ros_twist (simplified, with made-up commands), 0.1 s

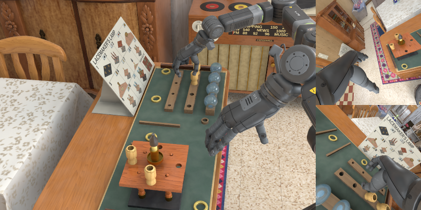R 416 -469 154, 0 1 -100, 100 -5 0, 46, tips 15 16 124, 23 77 125, 6 77 125, -10 41 66, -21 39 60. L 379 244 433, 0 0 -100, -100 0 0, 96, tips 15 12 123, 21 -106 124, 4 -106 125, -13 -107 122, -28 -104 102. Base. Camera 545 818 994, 0 -79 -61, -100 4 -6

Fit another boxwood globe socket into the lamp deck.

right_twist: {linear: {x: -0.097, y: -0.200, z: -0.039}, angular: {x: 0.01, y: -0.02, z: -0.15}}
right_gripper: {position: 0.046}
right_thumb: {thumb_x: 0.000, thumb_y: 0.000, thumb_z: 0.000}
right_index: {index_x: 0.000, index_y: 0.000, index_z: 0.000}
right_middle: {middle_x: 0.000, middle_y: 0.000, middle_z: 0.000}
right_ring: {ring_x: 0.000, ring_y: 0.000, ring_z: 0.000}
right_little: {little_x: 0.000, little_y: 0.000, little_z: 0.000}
left_twist: {linear: {x: 0.000, y: 0.000, z: 0.000}, angular: {x: 0.00, y: 0.00, z: 0.00}}
left_gripper: {position: 0.096}
left_thumb: {thumb_x: 0.000, thumb_y: 0.000, thumb_z: 0.000}
left_index: {index_x: 0.000, index_y: 0.000, index_z: 0.000}
left_middle: {middle_x: 0.000, middle_y: 0.000, middle_z: 0.000}
left_ring: {ring_x: 0.000, ring_y: 0.000, ring_z: 0.000}
left_little: {little_x: 0.000, little_y: 0.000, little_z: 0.000}
cmd_vel: {linear: {x: 0.000, y: 0.000}, angular: {z: 0.00}}
